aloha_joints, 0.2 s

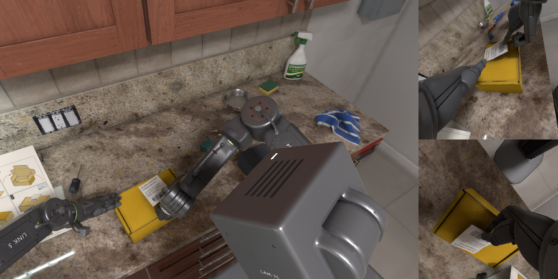R joints 98 14 -118 114 55 -68 -67, 482 1 108, 91 2 -42, -42 5 -91, 0, tips 12 35 104, 14 43 105, 5 38 52, -9 36 47, -18 35 43. L joints 115 49 -141 103 -48 26 151, 497 182 118, -17 -7 -98, -61 80 4, 24, tips 46 -88 62, 22 -119 84, 4 -129 86, -14 -119 85, -33 -102 74. Torso joints 832. Base. Camera 42 165 868, 55 -42 -73, -57 -82 4
[2.012, 0.849, -2.455, 1.800, -0.843, 0.460, 2.629, 0.29, 0.046, -0.088, 0.062, 0.022, -0.119, 0.084, 0.004, -0.129, 0.086, -0.014, -0.119, 0.085, -0.033, -0.102, 0.074, 1.702, 0.236, -2.057, 1.985, 0.966, -1.192, -1.168, 0.00, 0.012, 0.035, 0.104, 0.014, 0.043, 0.105, 0.005, 0.038, 0.052, -0.009, 0.036, 0.047, -0.018, 0.035, 0.043, 0.832, 0.000, 0.000, 0.000]

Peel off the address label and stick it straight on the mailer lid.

[2.012, 0.848, -2.455, 1.800, -0.843, 0.459, 2.630, 0.29, 0.046, -0.088, 0.062, 0.022, -0.121, 0.081, 0.004, -0.129, 0.086, -0.014, -0.122, 0.082, -0.033, -0.103, 0.072, 1.680, 0.268, -2.040, 2.017, 0.914, -1.176, -1.089, 0.00, 0.016, 0.049, 0.098, 0.017, 0.028, 0.098, 0.005, 0.038, 0.053, -0.009, 0.036, 0.046, -0.018, 0.035, 0.043, 0.832, 0.000, 0.000, 0.000]
